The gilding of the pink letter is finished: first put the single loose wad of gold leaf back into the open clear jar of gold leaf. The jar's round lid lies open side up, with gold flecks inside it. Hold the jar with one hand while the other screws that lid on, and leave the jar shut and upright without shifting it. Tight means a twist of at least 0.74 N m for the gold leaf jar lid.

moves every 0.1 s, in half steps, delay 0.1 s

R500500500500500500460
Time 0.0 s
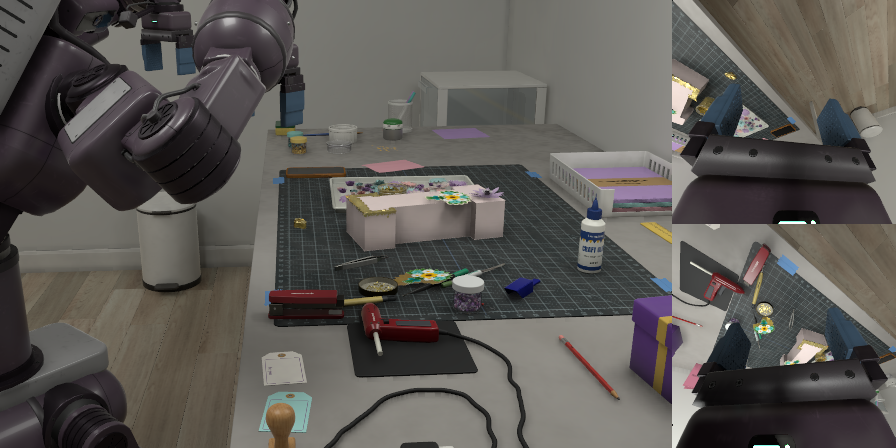C518 R474553541500600500425500566094e458547466 L418546635500600500425500566094e377515711

R502506515500494500460e505484503
R504516538500486500460e523472514
R505526566500476500460
R506534586500468500466
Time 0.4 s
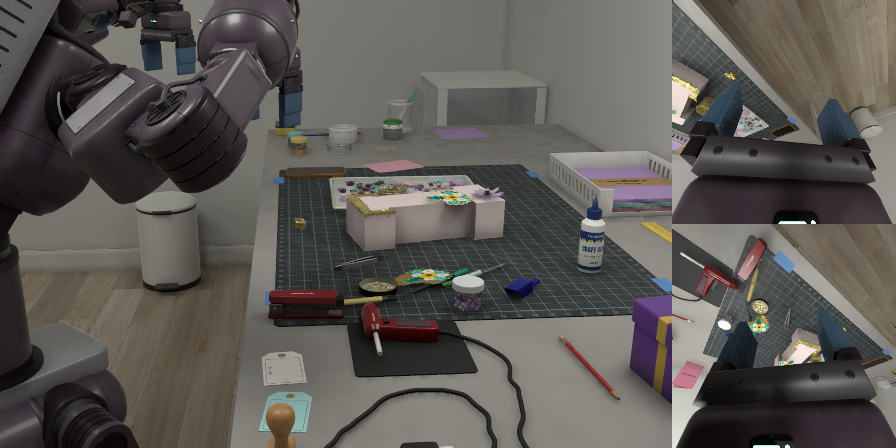C518 R474555546500600500421500561068e460544467 L418546635500600500425500566094e377515711

R507538599500464500500
R508538602500462500500
R508538602502462501500
R508540602502462501500
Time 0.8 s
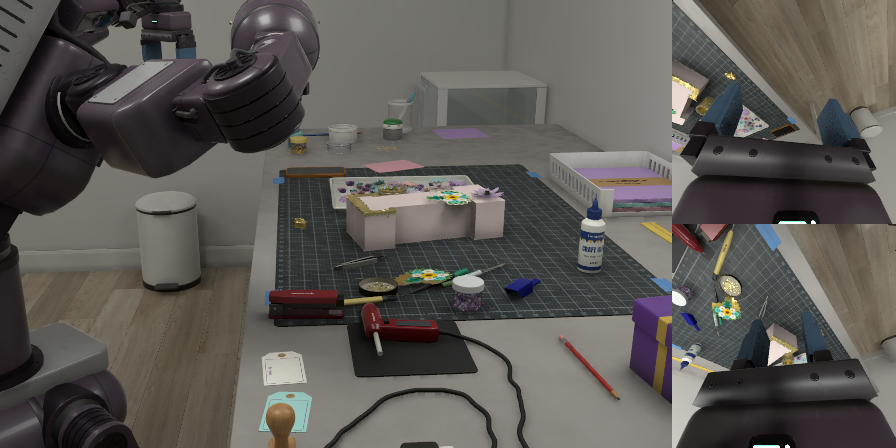C518 R476563566500600499408500538042e476536480 L418546635500600500425500566094e377515710

R508540603502462501500
R510540604502460499500
R510540604502460499500
R508538603502462501500
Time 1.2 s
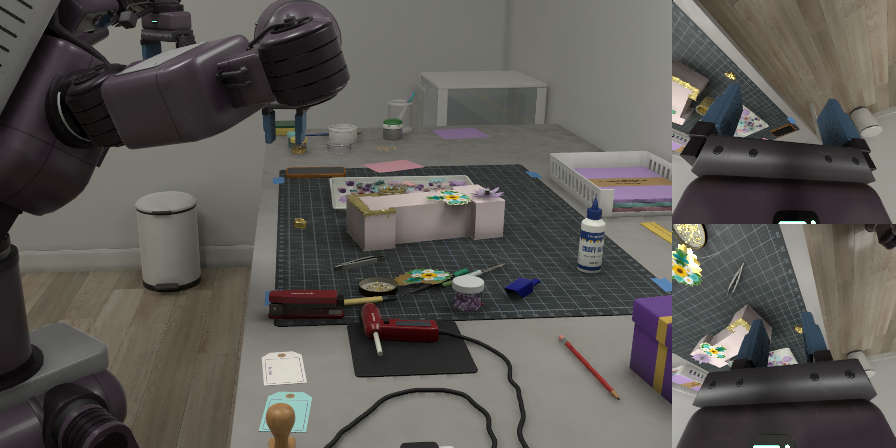C518 R477572588500600499401500511042e490526499 L418546635500600500425500566094e377515710

R508538603500462500500
R508540603502462499500
R510540604502462499500e527488611
R510538604502462501500
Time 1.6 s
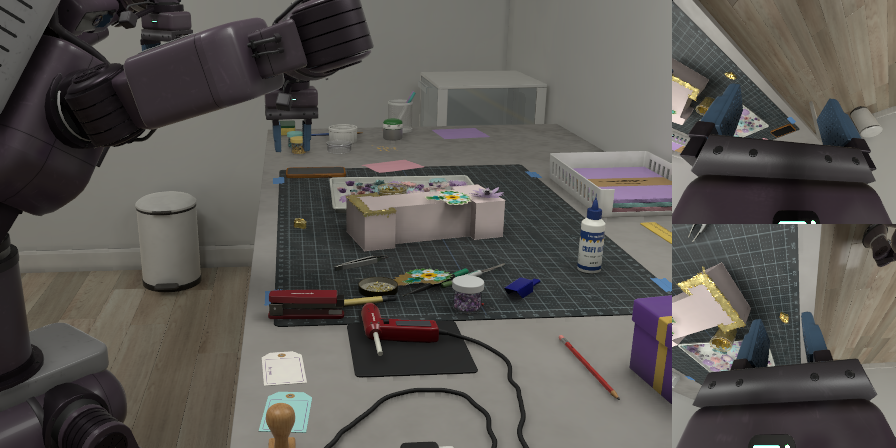C518 R479580609500600500401500483042e499519523 L418546635500600500425500566094e377514710

R508540602502462501500
R509538600502462501500
R506532586502468499500
R505526568501476498500
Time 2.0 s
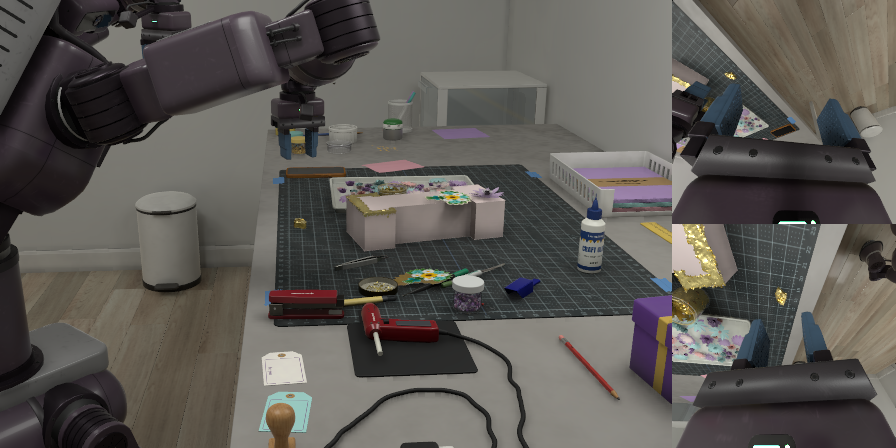C518 R481588629500600500410499457042e502518546 L418546635500600500425500566094e377515710

R504516540500484500500
R501504519
R501500504
hold
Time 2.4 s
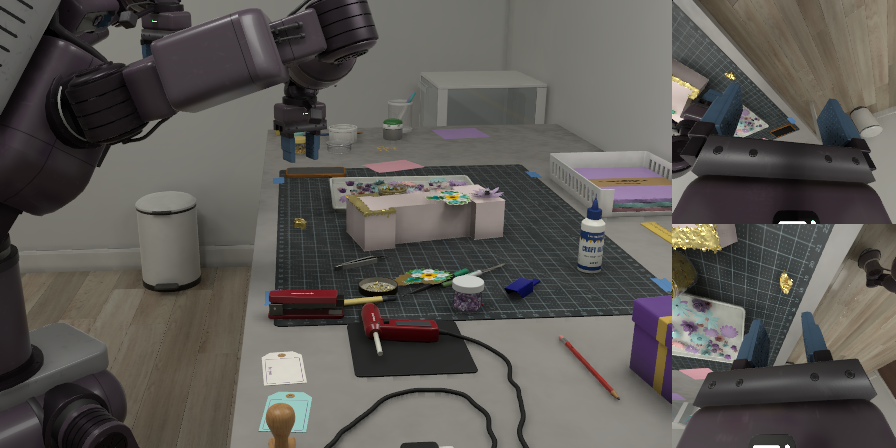C518 R481591637500600499414499449042e502519557 L418546635500600500425500566094e377515711

hold
hold
hold
R501498498
hold
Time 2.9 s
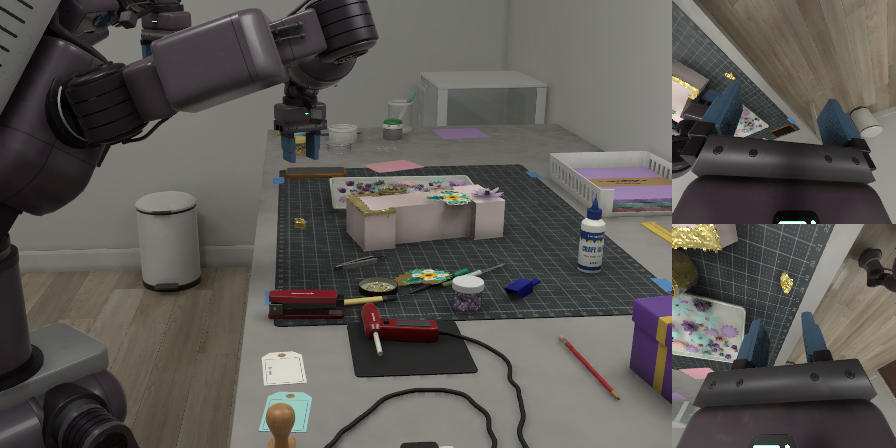C518 R481591637500600500414500449042e502519557 L418546635500600500425500566094e377515711

hold
hold
R500510500e506516500 L501508502
R502532501498500501500e515538504 L505530505497500503500e517536513
R502554501e525560509 L514566516492500508500e530580527
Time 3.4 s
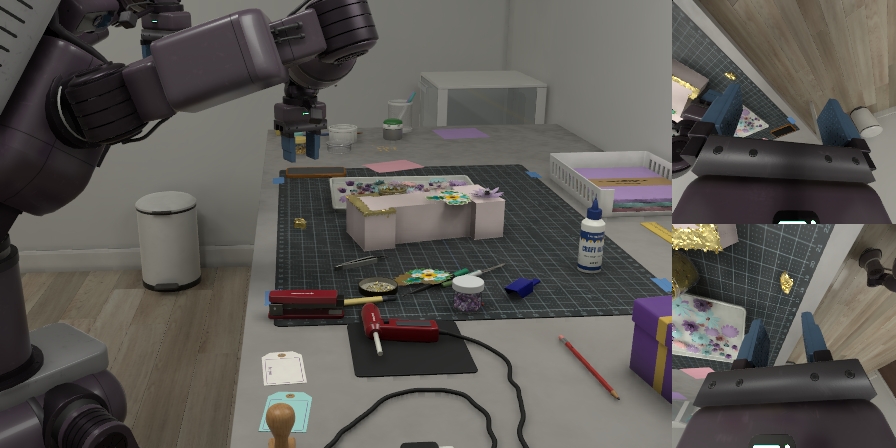C518 R481591637500600500414500449042e502519556 L418546635500600500425500566094e377515711

R503560505498500501500e529566508 L522596525486500513500e533612538
R501552502e526564503 L522604527484500514500e531622537
R499538498502500499500e523558498 L516592519487500511500e527612532
R499526498e522554495 L511572513489500510500e524594525
